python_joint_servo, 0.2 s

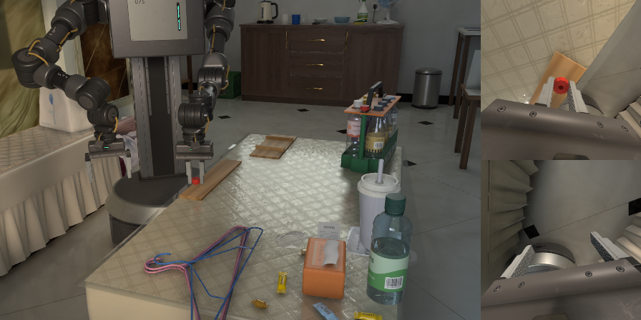R joints 59 31 -88 88 -74 -25 143, 474 -232 41, 0 0 -100, 0 -100 0, 110. L joints 41 -15 -18 44 -7 -86 10, 615 27 51, 2 0 -100, -35 -94 -1, 26. Torso joints 535. Base. Camera 1910 -208 584, -90 27 -34, 29 96 -1
right.servo_j([1.038, 0.542, -1.528, 1.533, -1.299, -0.439, 2.490])
right.gripper.move(0.110)
left.servo_j([0.720, -0.259, -0.307, 0.760, -0.125, -1.500, 0.168])
left.gripper.move(0.026)
torso.move(0.535)
base.move(0.000, 0.000, 0.000)

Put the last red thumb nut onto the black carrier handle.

right.servo_j([1.039, 0.542, -1.528, 1.533, -1.300, -0.440, 2.491])
left.servo_j([0.689, -0.204, -0.297, 0.909, -0.078, -1.571, 0.228])
left.gripper.move(0.022)
base.move(0.000, 0.000, 0.001)
